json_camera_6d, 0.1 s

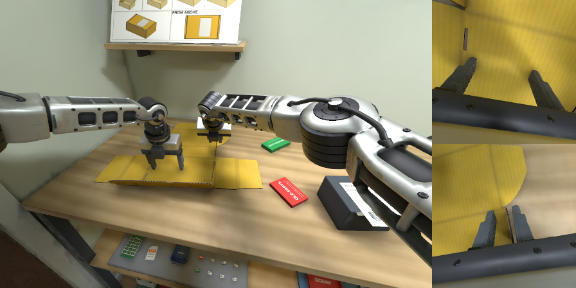R -2 -18 649, 4 39 92, 100 3 -5, 27. L -162 73 578, 1 75 66, 100 3 -4, 83. Base. Head 0 34. Camera 1198, 0 -83 -56
{"right": {"position": [-0.002, -0.018, 0.649], "rotation": [0.048, -0.918, 0.393, 0.998, 0.030, -0.052], "gripper": 0.027}, "left": {"position": [-0.162, 0.073, 0.578], "rotation": [0.051, -0.660, 0.750, 0.999, 0.028, -0.044], "gripper": 0.083}, "base": [0.000, 0.000, 0.000], "head": [-0.001, 0.594]}

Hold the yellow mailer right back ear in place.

{"right": {"position": [-0.002, -0.018, 0.651], "rotation": [0.048, -0.918, 0.393, 0.998, 0.030, -0.052], "gripper": 0.024}, "left": {"position": [-0.165, 0.086, 0.587], "rotation": [0.051, -0.656, 0.753, 0.999, 0.029, -0.042], "gripper": 0.084}, "base": [0.000, 0.000, 0.000], "head": [0.000, 0.594]}
